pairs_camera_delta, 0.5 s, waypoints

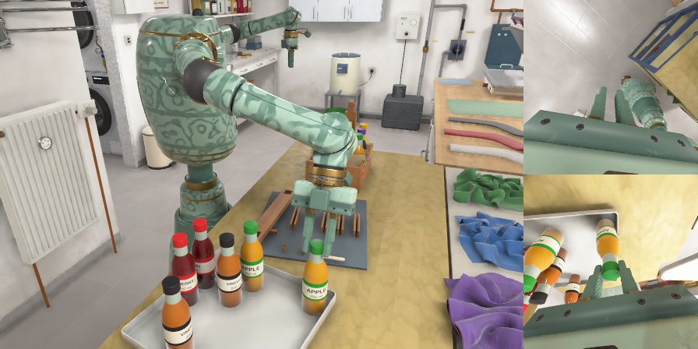R 104 138 706, -13 99 7, 92 15 -37, 28. L 138 -525 1790, 2 91 42, 9 42 -90, 16. Base. Camera 1440, -2 -91 -42

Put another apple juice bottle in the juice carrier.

R: position x=+1 y=-32 z=-6 rotation rx=+0.1 ry=+0.3 rz=-0.3 grip=-28 | L: position x=-1 y=+0 z=+0 rotation rx=-0.1 ry=+0.2 rz=+0.1 | base forward=+0 left=+0 turn_left=+0.0
